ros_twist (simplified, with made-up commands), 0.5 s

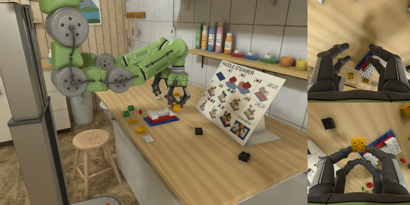R 517 -75 968, 2 0 -100, -87 49 -2, 25, tips 19 -20 145, 18 20 146, -18 5 146, -18 -4 146. L 508 117 956, -2 -1 -100, 63 -78 -1, 46, tips 18 31 147, 18 -31 147, -18 -29 147, -18 29 147. Base. Camera 132 -988 1360, 26 89 -36, 96 -29 -2

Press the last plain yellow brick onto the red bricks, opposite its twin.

right_twist: {linear: {x: -0.108, y: 0.215, z: -0.021}, angular: {x: -0.01, y: -0.01, z: 1.04}}
right_gripper: {position: 0.010}
right_thumb: {thumb_x: 0.000, thumb_y: 0.000, thumb_z: 0.000}
right_index: {index_x: 0.000, index_y: 0.000, index_z: 0.000}
right_middle: {middle_x: 0.000, middle_y: 0.000, middle_z: 0.000}
right_ring: {ring_x: 0.000, ring_y: 0.000, ring_z: 0.000}
left_twist: {linear: {x: 0.175, y: 0.194, z: -0.023}, angular: {x: 0.01, y: -0.01, z: 0.82}}
left_gripper: {position: 0.042}
left_thumb: {thumb_x: 0.000, thumb_y: 0.000, thumb_z: 0.000}
left_index: {index_x: 0.000, index_y: 0.003, index_z: 0.000}
left_middle: {middle_x: 0.000, middle_y: -0.002, middle_z: 0.000}
left_ring: {ring_x: 0.000, ring_y: 0.001, ring_z: 0.000}
cmd_vel: {linear: {x: 0.000, y: 0.000}, angular: {z: 0.000}}
